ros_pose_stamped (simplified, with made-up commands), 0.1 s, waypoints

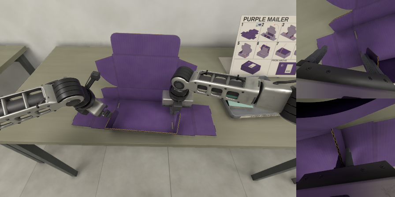R 463 -110 15, 7 0 -100, -8 -100 0, 3. L 451 196 69, 44 -4 -89, -52 -83 -22, 110. Base. Head 0 50. Camera 116 0 516, 65 0 -76, 0 -100 0
right_pose: {position: {x: 0.4627, y: -0.1096, z: 0.0154}, orientation: {x: -0.999, y: 0.040, z: -0.036, w: 0.000}}
right_gripper: {position: 0.0026}
left_pose: {position: {x: 0.4509, y: 0.1965, z: 0.0689}, orientation: {x: -0.929, y: 0.290, z: -0.224, w: 0.050}}
left_gripper: {position: 0.1098}
base: {forward: 0.0000, left: 0.0000, turn_left: 0.000}
head: {pan: 0.001, tilt: 0.869}

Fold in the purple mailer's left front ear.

right_pose: {position: {x: 0.4617, y: -0.1116, z: 0.0025}, orientation: {x: -0.998, y: 0.041, z: -0.039, w: 0.000}}
right_gripper: {position: 0.0000}
left_pose: {position: {x: 0.4107, y: 0.1685, z: 0.0556}, orientation: {x: -0.931, y: 0.202, z: -0.302, w: 0.040}}
left_gripper: {position: 0.1100}
base: {forward: -0.0001, left: 0.0000, turn_left: 0.000}
head: {pan: 0.007, tilt: 0.866}
